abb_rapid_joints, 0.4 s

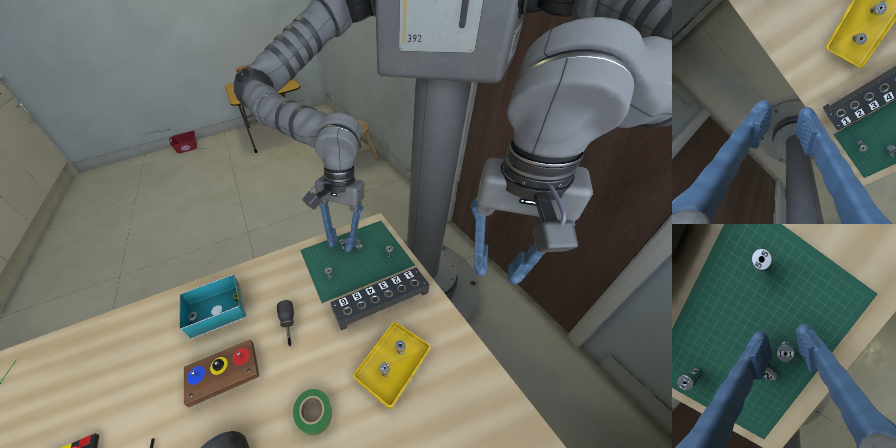R joints 64 28 -87 103 85 -100 103, 506 -63 36, 21 2 -98, 9 -100 0, 27. L joints 75 44 -70 92 123 -124 96, 571 260 197, 0 0 -100, 13 -99 0, 27. Camera 899 240 564, -57 -45 -69, -52 85 -12
T_ROB_R: MoveAbsJ [64.2,27.5,-86.5,103.5,85.3,-100.0,102.6], vmax, fine, tool0;
T_ROB_R: g_MoveTo 27.4;
T_ROB_L: MoveAbsJ [75.2,43.7,-69.8,92.1,123.0,-124.4,96.3], vmax, fine, tool0;
T_ROB_L: g_MoveTo 26.6;

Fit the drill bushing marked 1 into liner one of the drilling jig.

T_ROB_R: g_MoveTo 12.4;
